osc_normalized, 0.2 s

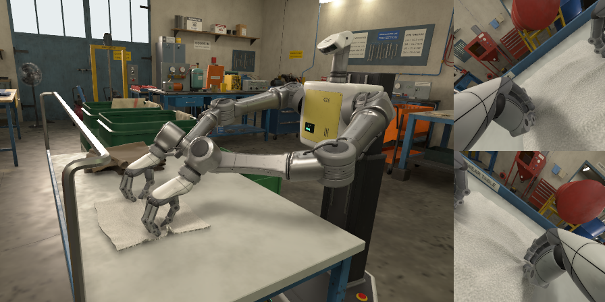R 866 21 815, 6 1 -100, 99 14 6, 8, tips 18 45 129, 24 67 133, 6 71 133, -11 72 131. L 834 237 816, 5 1 -100, -99 -14 -5, 6, tips 18 -46 129, 24 -67 133, 7 -71 133, -11 -72 131. Base. Camera 982 970 1236, -40 -88 -26, -91 40 4

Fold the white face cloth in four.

[-0.012, -0.002, -0.009, 0.004, -0.024, 0.000, 1.00, 0.003, 0.010, 0.002, -0.002, -0.010, 0.001, 0.000, -0.010, 0.001, 0.000, -0.010, 0.000, -0.010, -0.002, -0.007, -0.002, -0.014, 0.000, 1.00, 0.001, -0.007, 0.001, 0.000, 0.006, 0.001, 0.000, 0.015, 0.000, 0.000, 0.016, 0.000, 0.000, 0.000, 0.000]
